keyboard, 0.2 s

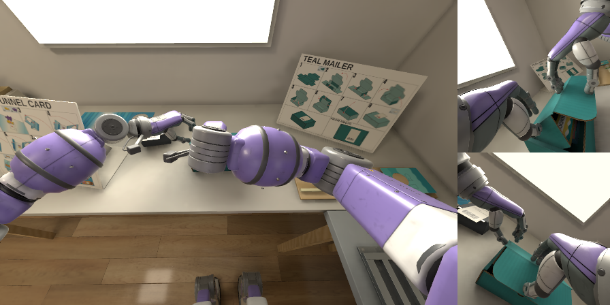R -50 379 301, 0 98 19, -2 -19 98, 47, tips 14 16 124, 21 78 125, 4 78 125, -12 78 121. L -133 397 367, 48 86 16, -62 46 -63, 20, tips 14 -29 124, 21 -61 123, 4 -66 124, -12 -63 122. Base. Camera 1329, 0 80 59, 100 0 0

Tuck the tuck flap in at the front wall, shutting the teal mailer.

R> d1 x1 thumb 1 1 1 L> d9 r3 w15 k1 e5 j5 z4 thumb 0 1 0 index 0 -5 2 middle 0 -1 1 ring 0 -4 0
